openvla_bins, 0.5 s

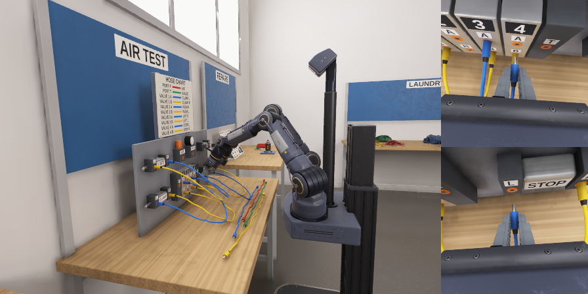R -51 154 1655, -52 81 28, 29 -14 95, 12. L -99 159 1503, -53 80 27, 28 -14 95, 12. Base. Camera 511, -3 -99 -14

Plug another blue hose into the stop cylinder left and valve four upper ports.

109 127 133 127 128 127 0 110 127 134 128 130 128 0 128 128 128
